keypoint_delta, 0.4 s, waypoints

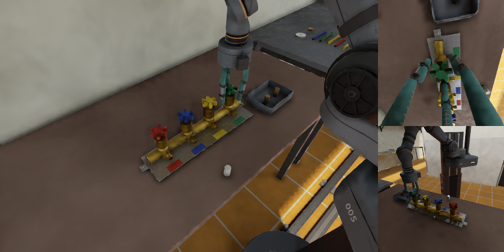R 121 459 563, 0 100 0, 95 0 -30, 56. Base. Camera 552, -4 74 67, 100 6 0

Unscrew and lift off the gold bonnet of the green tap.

R500500500501500514499500486 B500500500
